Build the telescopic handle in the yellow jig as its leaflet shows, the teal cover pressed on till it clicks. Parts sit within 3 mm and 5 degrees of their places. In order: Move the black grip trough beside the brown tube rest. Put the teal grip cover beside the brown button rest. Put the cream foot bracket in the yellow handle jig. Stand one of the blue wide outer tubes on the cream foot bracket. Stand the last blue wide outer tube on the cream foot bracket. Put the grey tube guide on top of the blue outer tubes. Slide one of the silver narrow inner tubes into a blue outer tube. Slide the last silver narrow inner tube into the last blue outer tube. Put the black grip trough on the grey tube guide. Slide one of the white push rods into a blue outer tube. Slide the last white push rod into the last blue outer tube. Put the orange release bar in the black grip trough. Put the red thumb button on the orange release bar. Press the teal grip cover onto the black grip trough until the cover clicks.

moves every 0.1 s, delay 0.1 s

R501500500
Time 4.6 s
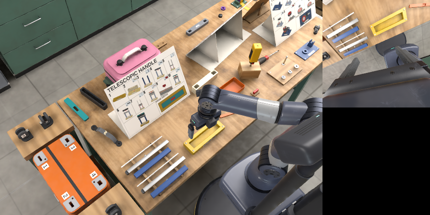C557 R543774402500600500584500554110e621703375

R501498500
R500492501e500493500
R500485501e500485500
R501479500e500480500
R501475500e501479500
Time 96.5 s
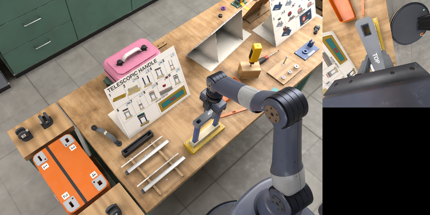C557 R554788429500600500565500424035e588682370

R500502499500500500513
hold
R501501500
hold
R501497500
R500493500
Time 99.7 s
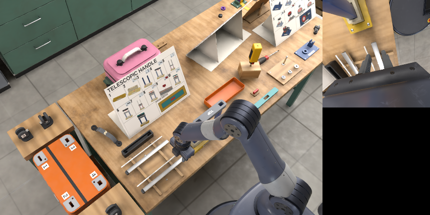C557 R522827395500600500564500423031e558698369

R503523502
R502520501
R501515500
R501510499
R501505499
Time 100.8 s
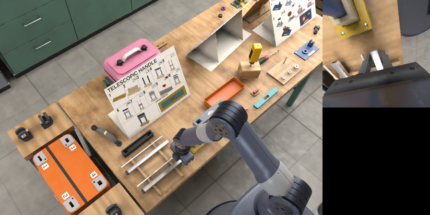C557 R523839396500600500564500423031e553706373

hold
hold
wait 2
R501499500
R501496500
R501491500
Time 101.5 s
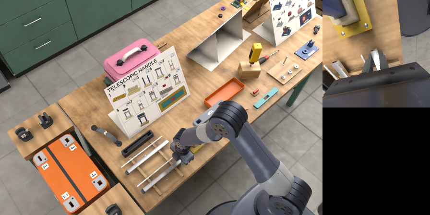C557 R523839396500600500564500423018e553705373

R501483500501499500500
R502474500502498501500
R504465501504496503500
R506456503506492505500
R507451504510488507500
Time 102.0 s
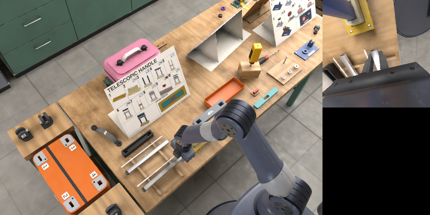C557 R524826396497600505568505427018e562693367

R507447506514485508500
R506445509516483509500
R505445512517483510500
R503445514519483510500
R502446515520484510500
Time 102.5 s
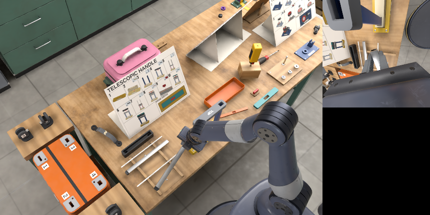C557 R527797401476593528583535456018e585676351

R502445517521486510500
R503444519521487510500
R505442521522489510500
R508442523522493510500
R512442524521496511500
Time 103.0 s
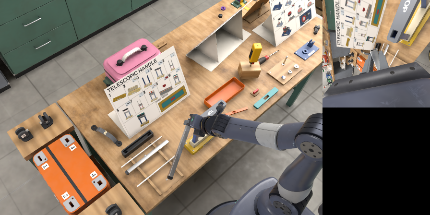C557 R528766411451569553580560496018e606671336

R517442527521498512500
R523444529522499510500
R527447529523499506500
R530453528524499501500
R531458527525498497500
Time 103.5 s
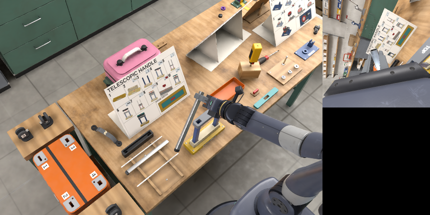C557 R541735426439531573570565530018e615671325

R531464526525498493500
R530470523524498490500
R530475520524497488500
R530479518523497487500
R527484516521497487500
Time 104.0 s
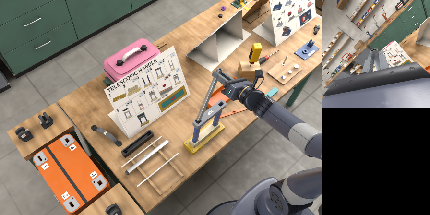C557 R555720437438510578576534556018e613671324

R524489513519497487500
R519496509515497489500
R514504506510498492500
R508509503506499496500
R504512502
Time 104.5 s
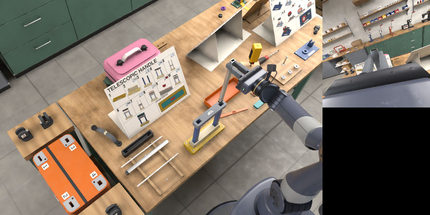C557 R565718442435500576576501565018e611670330

R501510501
R500508500
hold
hold
hold
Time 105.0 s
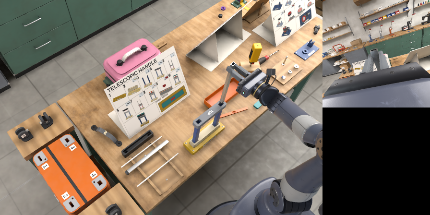C557 R566722442435500576576501565018e611670332

R500501500500500499500
R500503500
R499506500
R499508500
R500508500
R500506500
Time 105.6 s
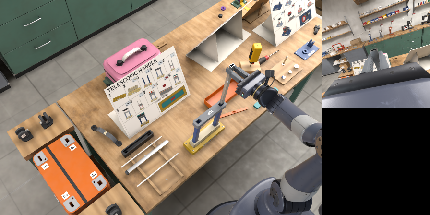C557 R565725442435501576576500565018e611670335

R500505500
R500503500501500499500
hold
R501500500500500500500
hold
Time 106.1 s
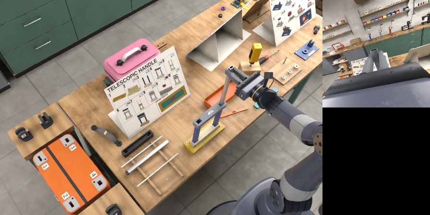C557 R565727442435501576576499565018e611670336

hold
R500505500
R500511500
R500519500
R500526500
R500533500
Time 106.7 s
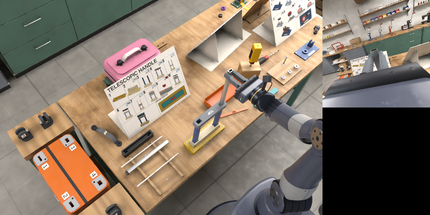C557 R565736442435501576576499565018e610671343

R500537500
R500539500
R500540500
R501539500
R501539500
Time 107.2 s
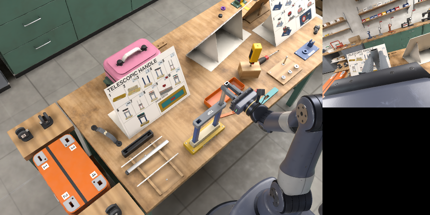C557 R565755442435501576576499565018e607678367

R501539500
R500538500
R500534500
R500529499
R501522499
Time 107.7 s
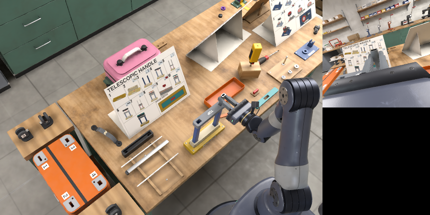C557 R565776443435501576576499565018e604691389

R501515499
R501509499
R500504500
R500502500
hold
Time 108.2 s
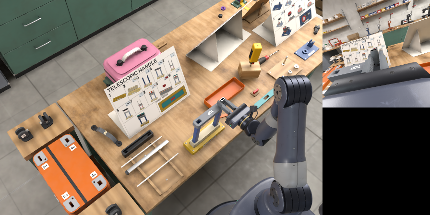C557 R565779443435500576576499565018e604695393

hold
R500502500500500500513
hold
hold
hold
R500497499
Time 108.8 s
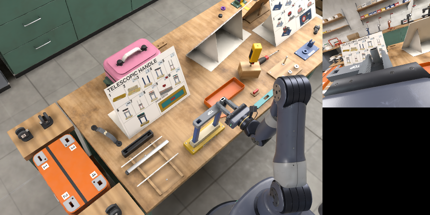C557 R565780443435500576576499565031e603696394

R500494499
R500488500499500500500
R499481501
R494475502497500501500
R487471505493501502500
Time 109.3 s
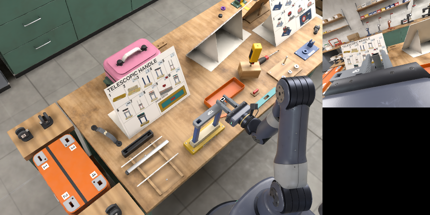C557 R564774443435501576576500565031e604688385

R478471507489502503500
R468474508484502506500
R460481508479502508500
R454488506477503508500
R453497502476504507500
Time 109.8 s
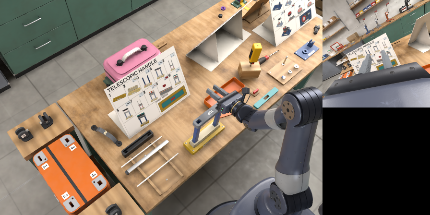C557 R548761447437517576577526559031e598677364

R453505499474505507500
R454511497474505506500
R455518495475506505500
R457525492475507502500
R458531489475506498500
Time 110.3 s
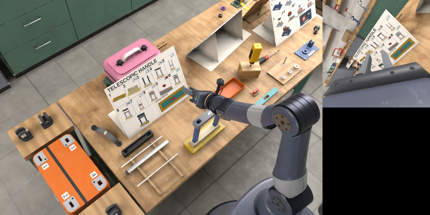C557 R520768446442548566577558526031e588679361

R461535487477506495500
R465539485477507493500
R471540482478508492500
R476540480478510492500
R483539481478512493500
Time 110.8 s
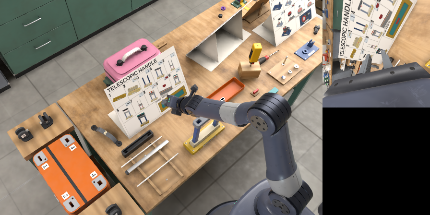C557 R503787439456576549584553493031e572688367

R489537481479514494500
R494536480480516494500
R497535479480517493500
R501534479481517492500
R505533478482517491500
